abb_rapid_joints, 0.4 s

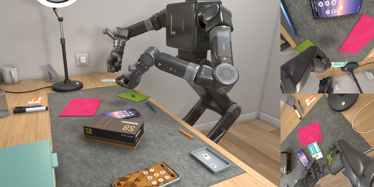R joints 66 40 -75 117 -123 66 -30, 440 -9 141, 7 87 -48, 47 -46 -76, 9, tips 17 28 106, 18 61 107, 6 44 74, -10 40 66, -22 40 59. L joints 27 39 -36 114 64 -64 167, 457 75 104, 50 -85 -15, 18 -6 98, 0, tips 17 -41 124, 19 -51 126, 6 -45 63, -10 -43 56, -22 -41 51. Torso joints 279. Camera 765 1015 377, -39 -86 -32, -91 41 1
T_ROB_R: MoveAbsJ [65.8,39.8,-75.4,117.5,-123.1,66.2,-30.0], vmax, fine, tool0;
T_ROB_R: g_MoveTo 8.9;
T_ROB_R: Set_thumb [17.2,28.3,106.0];
T_ROB_R: Set_index [18.3,60.7,107.5];
T_ROB_R: Set_middle [6.2,43.7,73.8];
T_ROB_R: Set_ring [-10.0,40.3,65.8];
T_ROB_R: Set_little [-21.7,39.5,59.1];
T_ROB_L: MoveAbsJ [26.7,39.4,-35.9,114.4,63.6,-64.1,167.4], vmax, fine, tool0;
T_ROB_L: g_MoveTo 0.0;
T_ROB_L: Set_thumb [17.3,-41.5,124.4];
T_ROB_L: Set_index [18.9,-51.4,125.6];
T_ROB_L: Set_middle [6.2,-44.9,63.1];
T_ROB_L: Set_ring [-10.2,-43.3,56.2];
T_ROB_L: Set_little [-22.1,-41.5,51.1];
Set_torso [279.2];

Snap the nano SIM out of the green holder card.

T_ROB_R: MoveAbsJ [72.2,36.0,-79.7,115.5,-123.6,72.9,-41.6], vmax, fine, tool0;
T_ROB_R: g_MoveTo 6.5;
T_ROB_R: Set_thumb [17.3,32.1,106.0];
T_ROB_R: Set_index [18.1,61.9,107.8];
T_ROB_R: Set_middle [5.8,43.6,74.8];
T_ROB_R: Set_ring [-10.0,40.3,66.8];
T_ROB_R: Set_little [-21.9,39.5,58.8];
T_ROB_L: MoveAbsJ [26.3,39.8,-36.3,115.1,62.4,-63.1,168.2], vmax, fine, tool0;
T_ROB_L: g_MoveTo 0.6;
T_ROB_L: Set_thumb [18.7,-58.6,117.4];
T_ROB_L: Set_index [19.7,-32.2,116.8];
T_ROB_L: Set_middle [6.2,-45.0,63.8];
T_ROB_L: Set_ring [-10.6,-42.8,56.5];
T_ROB_L: Set_little [-21.8,-41.5,51.1];
